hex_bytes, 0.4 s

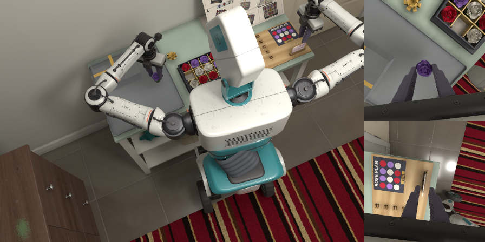R 432 1334 972, 0 100 0, 39 0 -92, 22. L -268 1330 811, -1 100 0, 93 0 -37, 40. Base. Camera 1461, -10 92 39, 99 11 0

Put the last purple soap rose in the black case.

800800800800800800D37ACCBCD829800800800B8C800800800
